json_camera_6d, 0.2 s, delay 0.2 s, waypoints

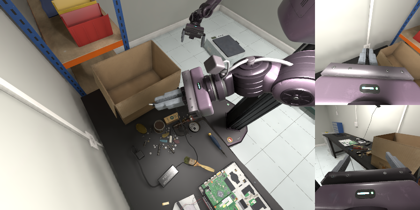R 207 -373 832, -20 89 -40, -97 -23 -4, 110. L 7 -5 369, -90 26 36, -6 -88 47, 9. Camera 1530, 0 -48 -88
{"right": {"position": [0.207, -0.373, 0.832], "rotation": [0.132, -0.384, -0.914, -0.971, -0.233, -0.043], "gripper": 0.110}, "left": {"position": [0.007, -0.005, 0.369], "rotation": [-0.441, -0.400, -0.803, -0.062, -0.879, 0.472], "gripper": 0.009}}

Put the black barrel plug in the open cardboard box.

{"right": {"position": [0.207, -0.373, 0.832], "rotation": [0.133, -0.385, -0.913, -0.971, -0.234, -0.043], "gripper": 0.110}, "left": {"position": [-0.054, -0.063, 0.422], "rotation": [-0.459, -0.375, -0.805, -0.114, -0.874, 0.472], "gripper": 0.000}}
